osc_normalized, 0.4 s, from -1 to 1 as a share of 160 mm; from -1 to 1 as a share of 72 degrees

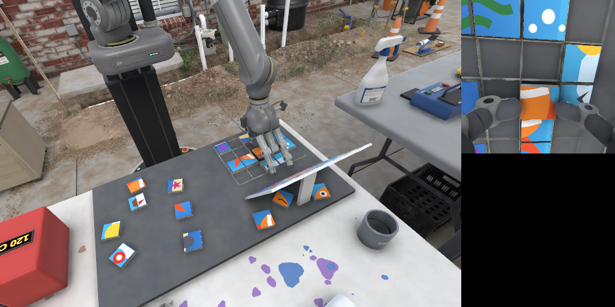R 587 279 38, 8 0 -100, 100 -4 8, 39, tips 0 -32 158, 30 119 162, 0 31 160, -30 114 165. Base. Camera 1075 -62 590, -66 30 -69, 48 87 -8

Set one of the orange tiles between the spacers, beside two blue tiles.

[0.006, -0.006, -0.055, 0.000, 0.006, -0.005, 0.68, 0.000, 0.000, 0.000, 0.000, 0.000, 0.000, 0.000, 0.000, 0.000, 0.000, 0.000, 0.000, 0.000, 0.000, 0.000]
